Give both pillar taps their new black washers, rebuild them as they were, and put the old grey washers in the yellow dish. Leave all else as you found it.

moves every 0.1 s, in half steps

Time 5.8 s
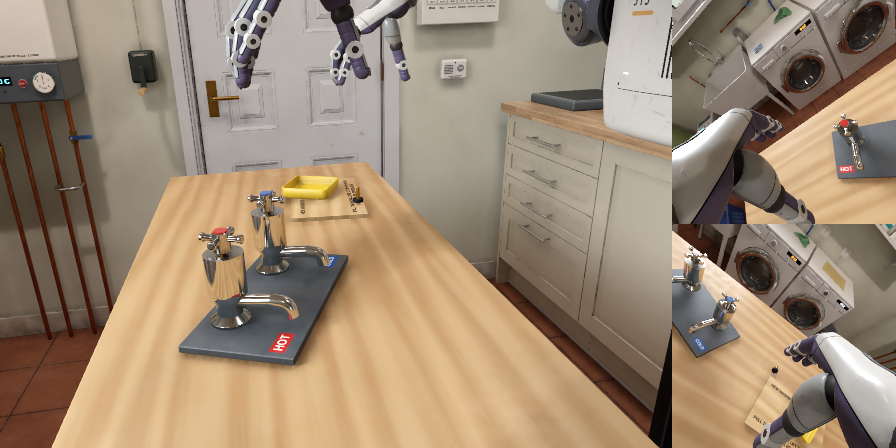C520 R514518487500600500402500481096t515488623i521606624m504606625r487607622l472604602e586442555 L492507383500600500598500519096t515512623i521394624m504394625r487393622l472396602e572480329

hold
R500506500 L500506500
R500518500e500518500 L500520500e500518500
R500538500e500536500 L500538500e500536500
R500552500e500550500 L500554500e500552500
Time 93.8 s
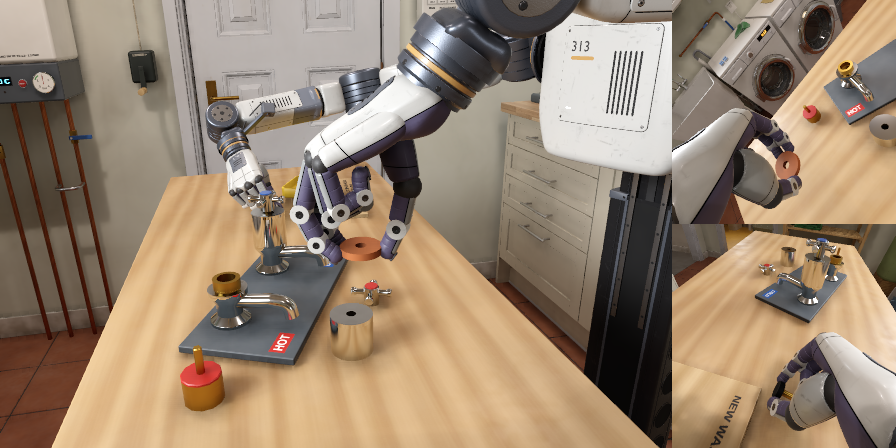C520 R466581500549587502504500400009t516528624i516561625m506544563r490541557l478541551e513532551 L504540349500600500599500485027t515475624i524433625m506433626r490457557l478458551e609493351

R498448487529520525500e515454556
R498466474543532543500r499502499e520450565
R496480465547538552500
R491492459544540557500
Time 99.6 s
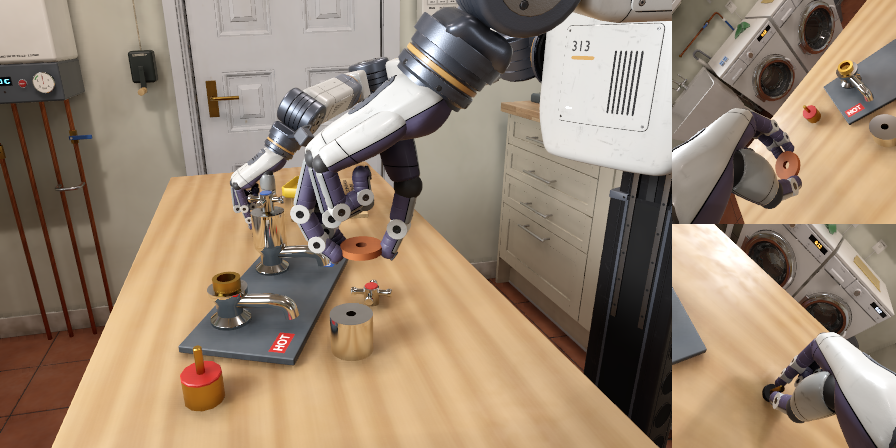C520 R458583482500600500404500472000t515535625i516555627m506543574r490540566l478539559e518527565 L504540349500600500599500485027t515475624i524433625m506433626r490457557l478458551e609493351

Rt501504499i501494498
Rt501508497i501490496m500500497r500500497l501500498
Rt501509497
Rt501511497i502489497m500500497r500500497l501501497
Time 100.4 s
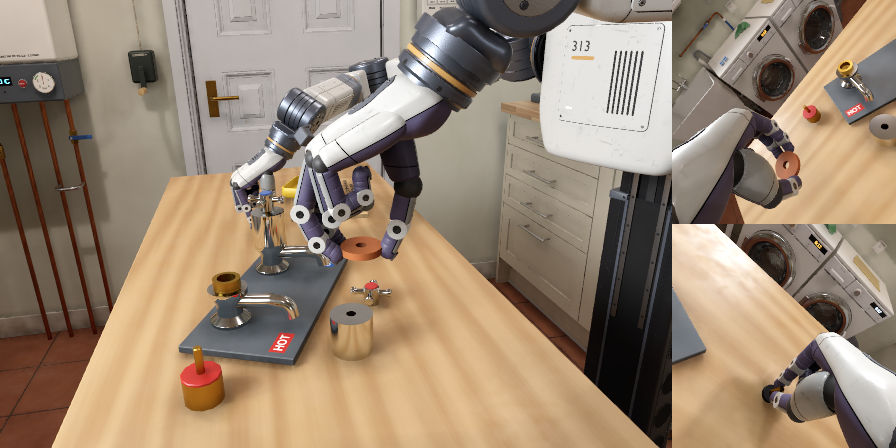C520 R458582482500600500404500472000t514535625i517553626m506543568r490540560l479540555e518527565 L504540349500600500599500485027t515475624i524433625m506433626r490457557l478458551e609493351

R500472500t502511497m500500497r500501497l500500498
R500432493500494500500
R500396480500488500500m500500497r500501498l500501498e490466493
R502376456500484500500e480462477
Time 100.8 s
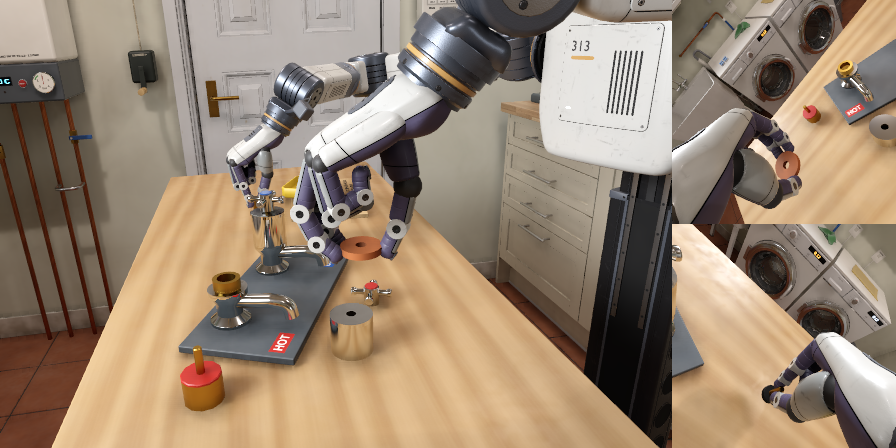C520 R458568480500600500406500467000t514535625i517553626m506544564r490541558l478540553e518524565 L504540350500600500599500485027t515475624i524433625m506433626r490457557l478458551e609493351

R505382431500482500500e469466453
R506400405500482500500i501491497m500501499r500501499l500501499
R504420386500482500500
R506440372500482500500
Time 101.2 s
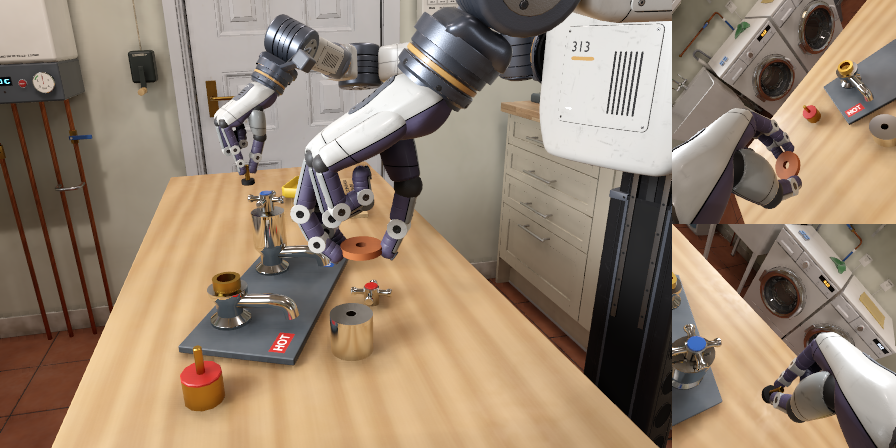C520 R459550462500600500410500456000t514535625i517553626m506544563r490542557l478542552e511519552 L504540349500600500599500485027t515475624i524433625m506433626r490457557l478458551e609493351

R506458365500482500500t503512496m500501499r500501499
R506476360500482500500e472484378
R507490357500480500500
R507504357500480500500
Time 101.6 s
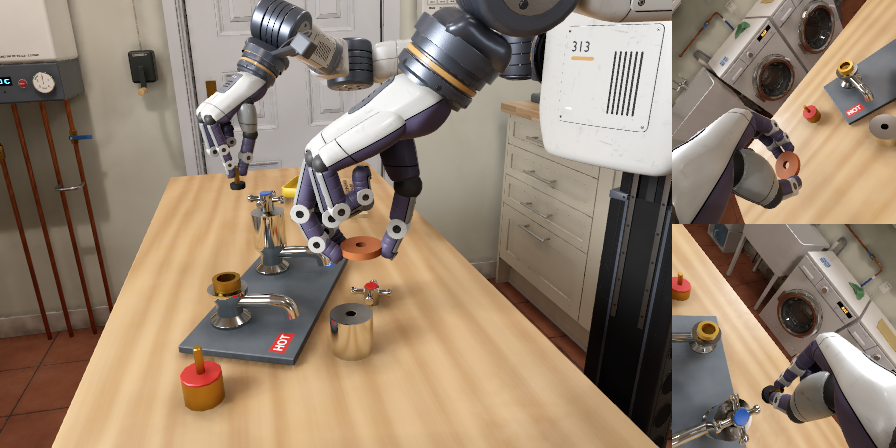C520 R460545435501600500417501445000t515535625i517552626m506545562r490543556l478542551e505516529 L504540349500600500599500485027t515475624i524433625m506433626r490457557l478458551e609493351

R506516360500482500500
R507530361498482501500
R507542367500484503500
R505560391500484503500
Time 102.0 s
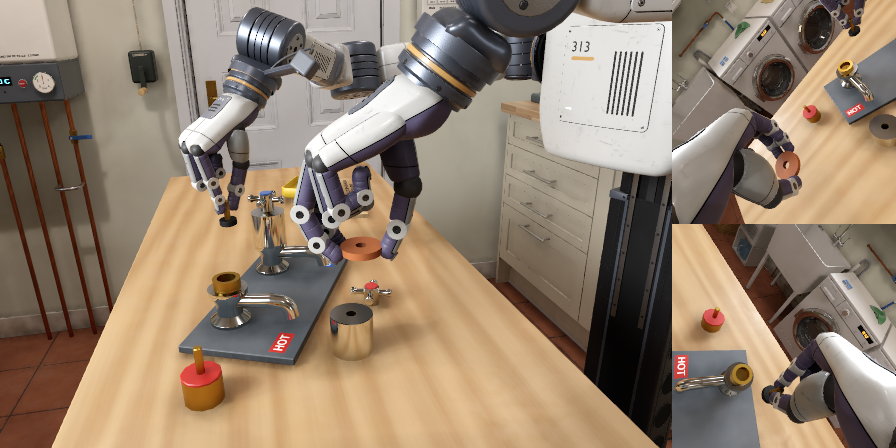C520 R461551409500600501424501435000t515535625i517552626m506545562r490543556l478542551e506517504 L504540349500600500599500485027t515475624i524433625m506433626r490457557l478458551e609493351

R504570416498486501500e522522426
R501564454
R499544483498496501500
R498524501
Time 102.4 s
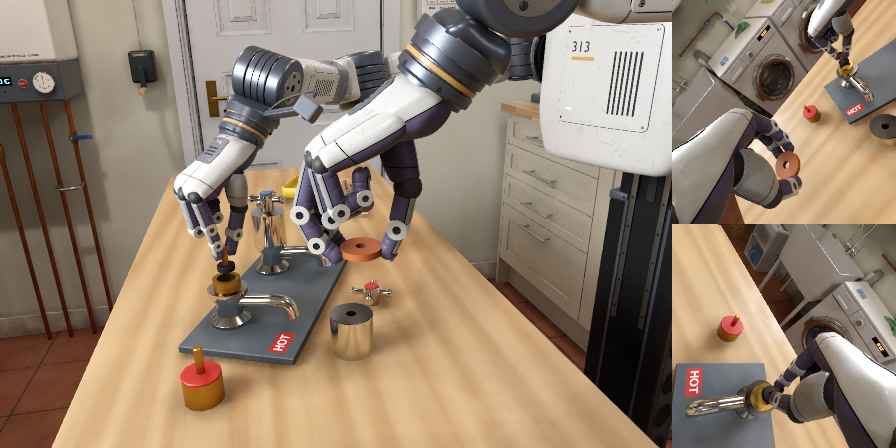C520 R462562400500600500427500431000t515535625i517552626m506545562r490543556l478542551e510521494 L504540349500600500599500485027t515475624i524433625m506433626r490457557l478458551e609493351

R500510503
hold
hold
hold
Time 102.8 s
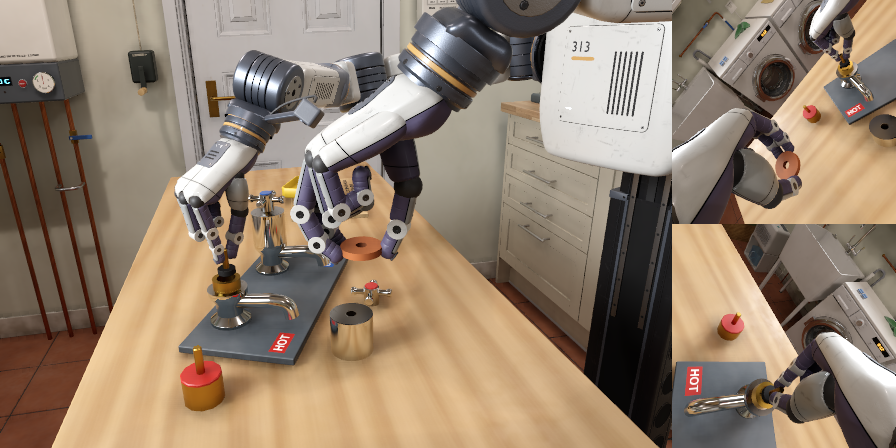C520 R462563400500600500427500431000t515535625i517552626m506545562r490543556l478542551e510522494 L504540349500600500599500485027t515475624i524433625m506433626r490457557l478458551e609493351

R498502501496500501500
R497504502491500502500
R497508502
R500510500
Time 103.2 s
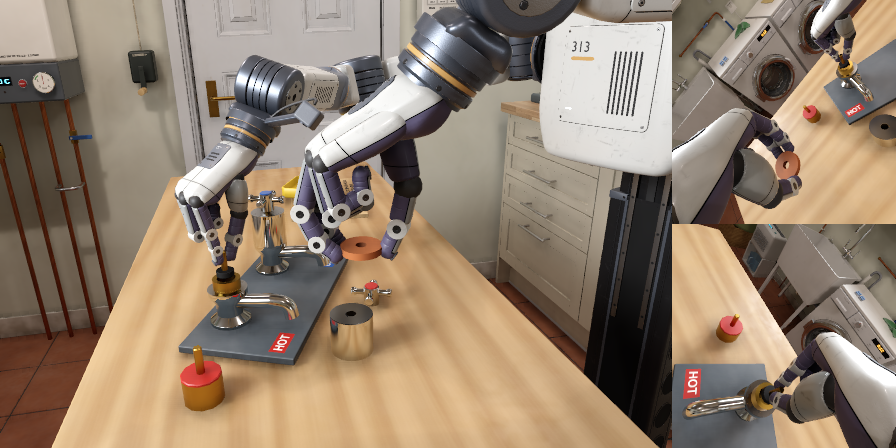C520 R461563400499600496427497431000t515535625i517552626m506545562r490543556l478542551e509523496 L504540350500600500599500485027t515475624i524433625m506433626r490457557l478458551e609493351

R500512497
R500512497
R500510500
R501510502
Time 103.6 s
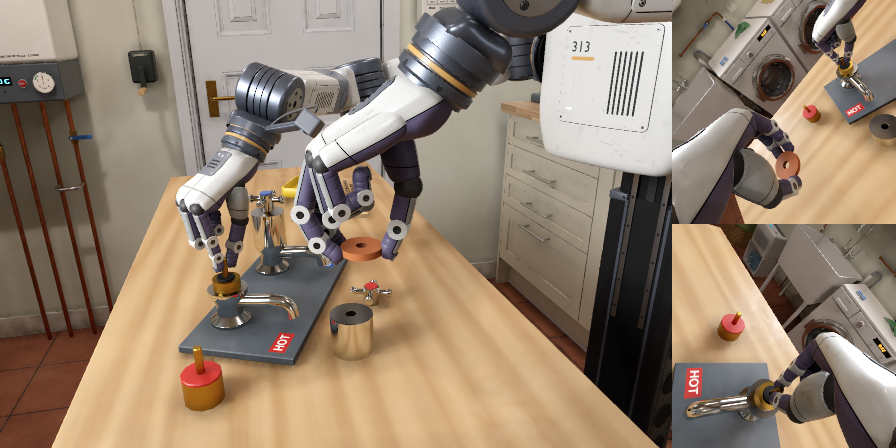C520 R461566400499600496427497431000t515535625i517552626m506545562r490543556l478542551e509524496 L504540349500600500599500485027t515475624i524433625m506433626r490457557l478458551e609493351

R498510501
R500510500
R500506500t504512496i501493497
hold
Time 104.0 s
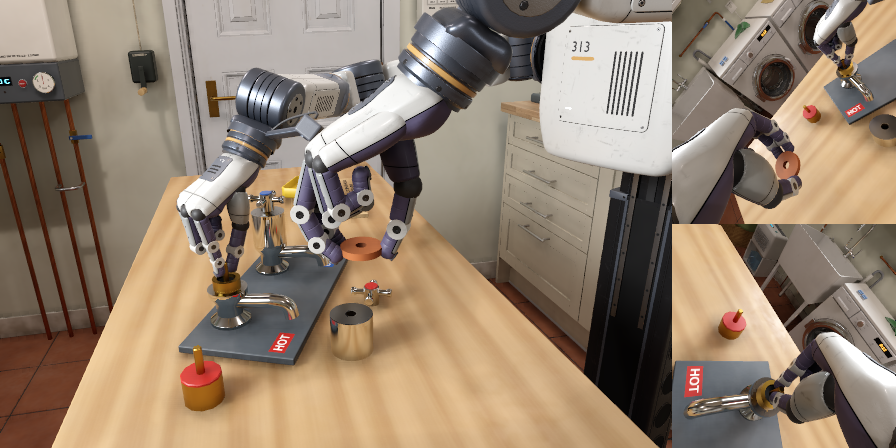C520 R461567400499600496427497431000t515535625i517552626m506545562r490543556l478542551e509525496 L504540349500600500599500485027t515475624i524433625m506433626r490457557l478458551e609493351

Lt501492499i499503500m501506498
hold
hold
Rt501506498i500497499
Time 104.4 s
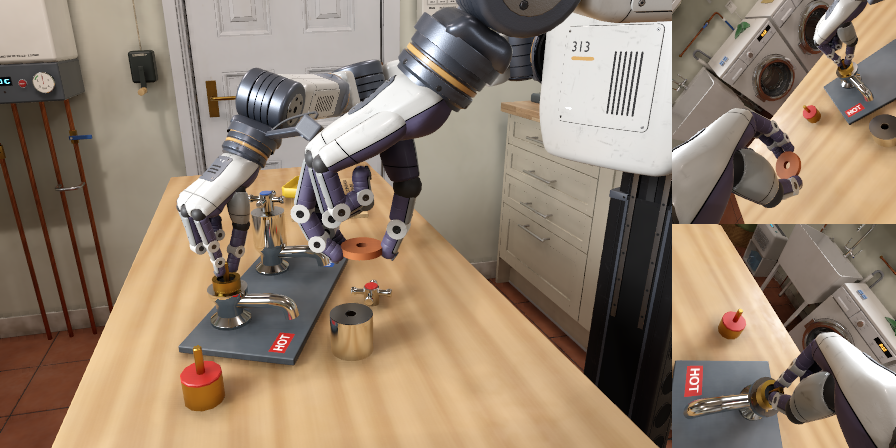C520 R461567400499600496427497431000t516534625i517552626m506545562r490543556l478542551e509525496 L504540349500600500599500485027t516475625i523433625m507433626r490457557l478458551e609493351

R500500500500498500500t499500500i500501500
Rt500498500i500502501
R500496500t500497500i499505501
R500474500t500491499i498515500m500499503r500499502l500499501
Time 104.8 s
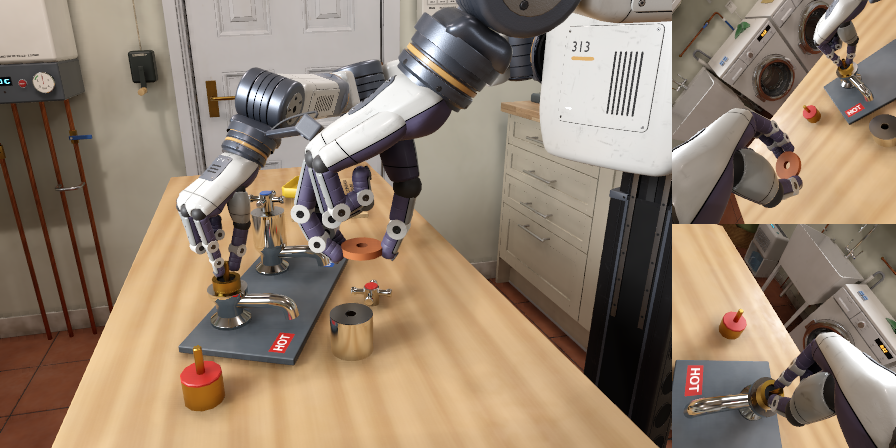C520 R461567400499600496428497431004t515531625i516554626m506545562r490542556l478542551e509525496 L504540349500600500599500485027t516475625i523433625m507433626r490457557l478458551e609493351

R500444500500502500500t500479499i498530498m500499506r500497503l500500503
R500422500t500483500i499524498m500500505r500498506l500499504
R500416500500502500500t500493500i500513499m500498505r500499504
R500420500i501501500m500500505r500500503l501498504
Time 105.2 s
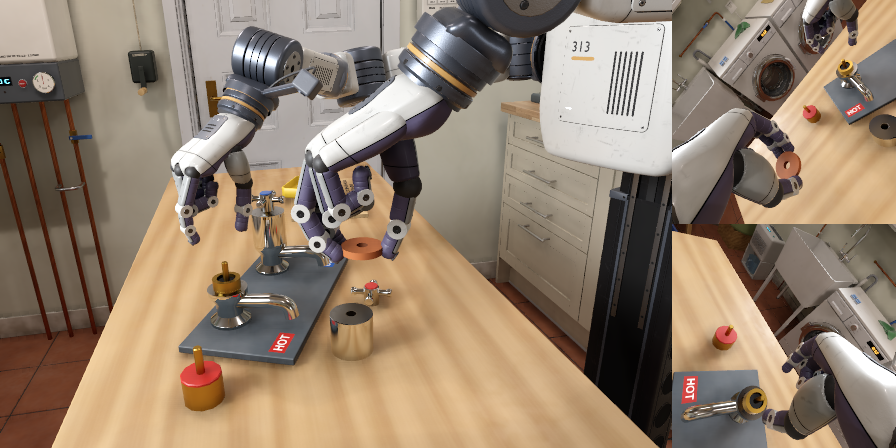C520 R461552400499600496427497431032t515514625i515579625m506543570r490540562l478540555e509519496 L504540349500600500599500485027t516475625i523433625m507433626r490457557l478458551e609493351

R500428500m500500505r500500502e500460493
R502454499i500499500r500500502l501499503e500470497
Rm500500502r500500502
Rr500500502
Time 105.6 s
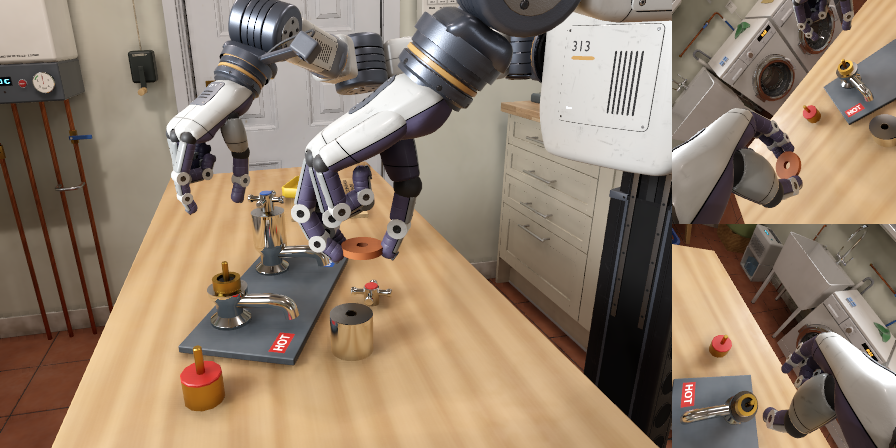C520 R461545400499600496427497432030t515515624i515578625m506544574r490540565l479539559e509514495 L504540349500600500599500485027t516475625i523433625m507433626r490457557l478458551e609493351

Rr500500502l500500501
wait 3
L502500496 B500500499
L507500492500498500500 B500500496
R498500501 L513500488500496500500 B500500493
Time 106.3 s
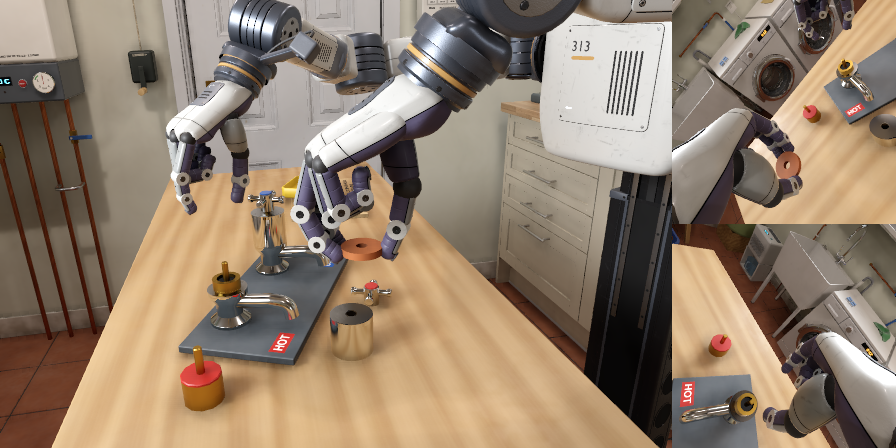C520 R461545401499600496427497432030t515515624i515578625m506544574r490540566l479539560e509514495 L504540349500600500599500485027t516475625i523433625m507433626r490457557l478458551e609493351

L519500483500496500500 B500500491
L525498476500496500500 B500500489
L529498473500494500500 B500500486
L534500469500492500500 B500500483
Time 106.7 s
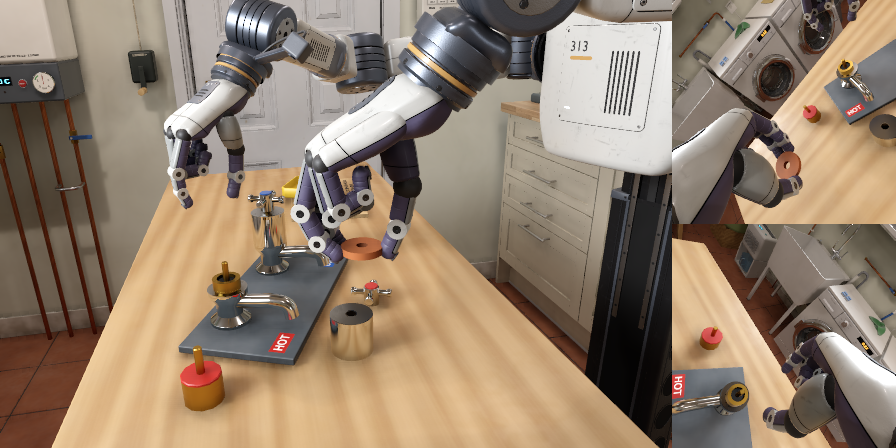C520 R458545407499600496425497434030t515515624i515578625m506544574r490540566l479539560e509514499 L504540349500600500599500484027t516475625i523433625m507433626r490457557l478458551e609493349

L536502465500492500500 B500500482
R500500500 L541500461500492500500 B500500480
L544500459500490500500e545494483 B500500479
L547500456500490500500 B500500478
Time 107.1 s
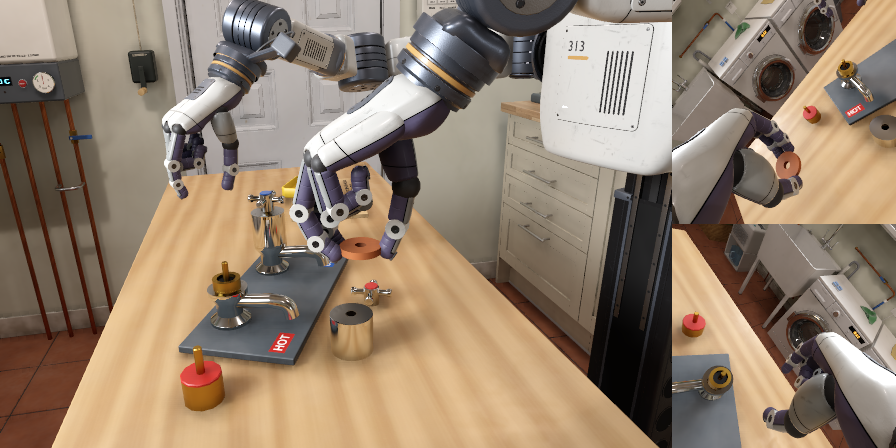C520 R454545417499600496421497439030t515515624i515578625m506544574r490540566l479539560e511514507 L504540350500600500599500485027t516475625i523433625m507433626r490457557l478458551e609493347

L549500455500490500500 B500500477
L551500454500490500500 B500500476
L551500454500490500500 B500500476
L549500452499490498500 B500500476
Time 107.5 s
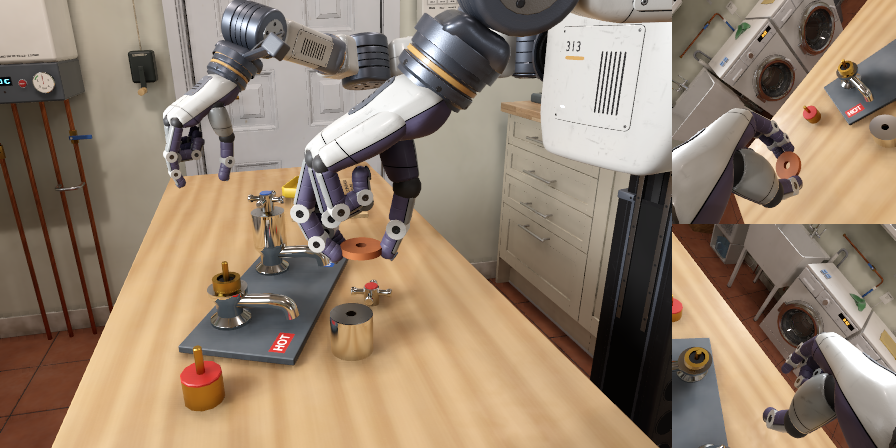C520 R450545430499600496417497444030t515515624i515578625m506544574r490540566l479539560e513514515 L504540350500600500599500484027t516475625i523433625m507433626r490457557l478458551e610494345

L548500454499490498500t499491498m499505498e546500485 B500500477
L546500455500490500500e545496486 B500500478
L546500458500490500500e545500486 B500500479
L541498461500490500500 B500500480
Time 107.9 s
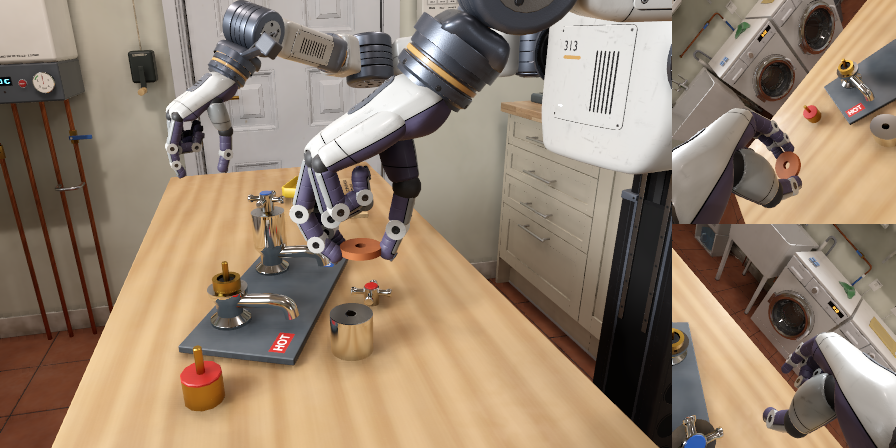C520 R447545442498600496413497450030t515515624i515578625m506544574r490540566l479539560e515514523 L504540349500600499599500485027t515475625i523433625m506433626r490457557l478458551e610494343

L539500465500492500500 B500500482
L534500469502494499500 B500500484
L529500473500494500500 B500500486
L525500476500494500500 B500500488
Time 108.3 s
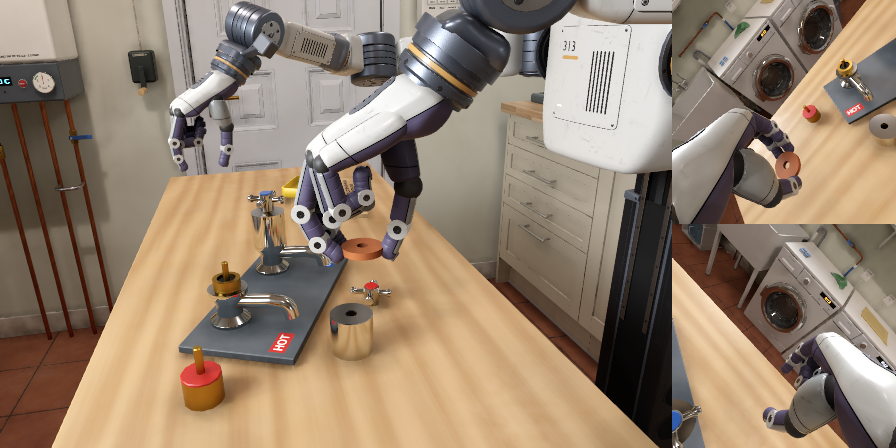C520 R445545451498600497411497454030t515515624i515578625m506544574r490540566l479539560e517514529 L504540349500600500599500485027t515475625i523433625m506433626r490457557l478458551e610495342

L518500481 B500500490
L515500486500498500500 B500500493
L508500491500498500500 B500500496
hold
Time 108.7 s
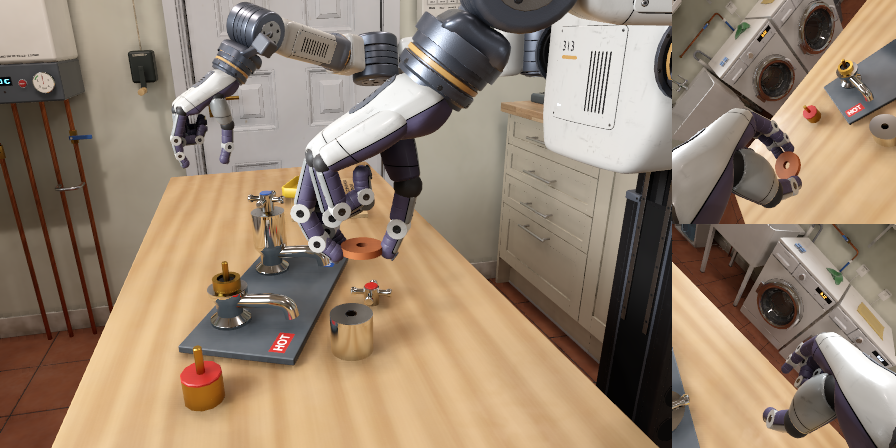C520 R445545455498600497410497456030t515515624i515578625m506544574r490540566l479539560e518514531 L504540349500600500599500485027t515475625i523433625m506433626r490457557l478458551e610496342

hold
hold
hold
hold
B500502495
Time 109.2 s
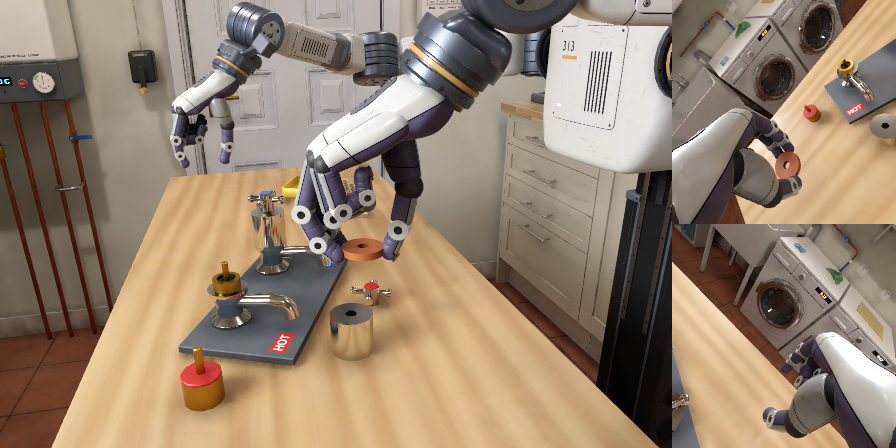C520 R445545455498600497410497456030t515515624i515578625m506544574r490540566l479539560e518514531 L504540349500600500599500485027t515475625i523433625m506433626r490457557l478458551e610496342

B500506483
B500511467
B500516452
B500520440
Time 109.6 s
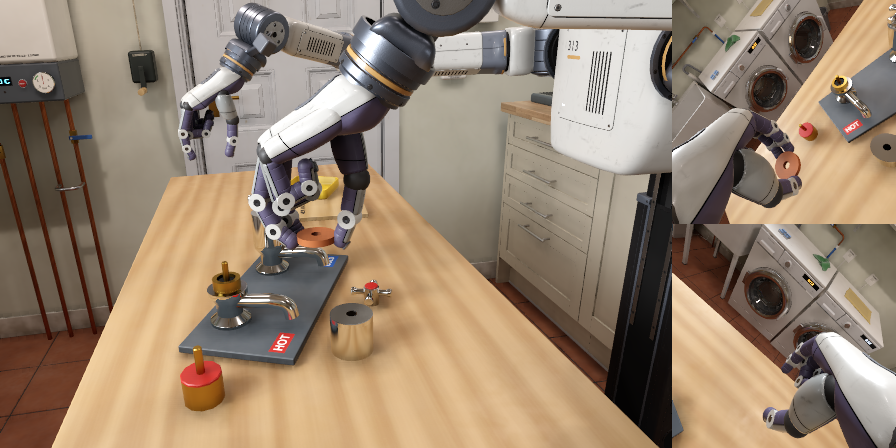C520 R444545471498600497406497466030t515515624i515578625m506544574r490540566l479539560e524514537 L492540359500600500597500474027t515475625i523433625m506433626r490457557l478458551e599496340

B499523432
B498525428
B497525427
B495524430
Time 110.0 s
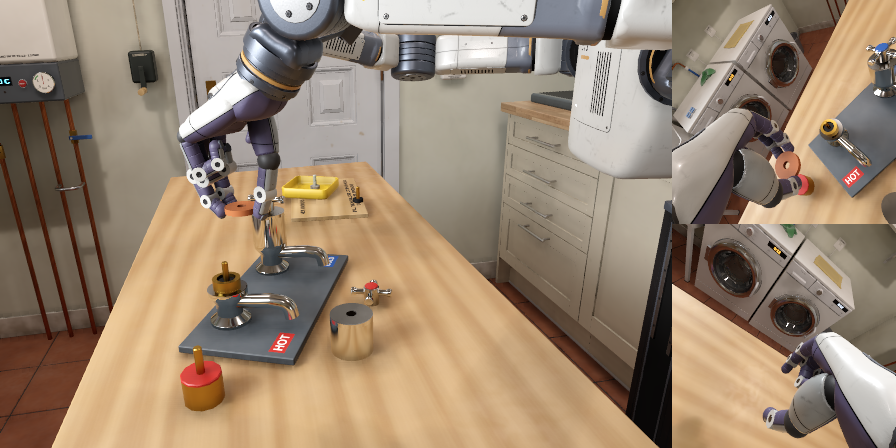C520 R449545501497600497401497487030t515515624i515578625m506544574r490540566l479539560e540514549 L472540381500600500589500454027t515475625i523433625m506433626r490457557l478458551e573496341

B494520438
B495517447
B496512461
B497507476
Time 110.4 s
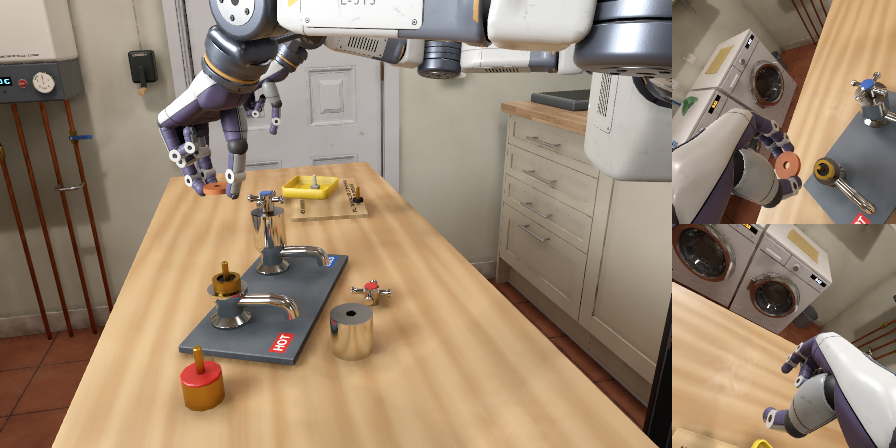C520 R457545520497600498400497501030t515515624i515578625m506544574r490540566l479539560e556514555 L463540399500600500582500442027t515475625i523433625m506433626r490457557l478458551e555496345

hold
hold
hold
hold
hold
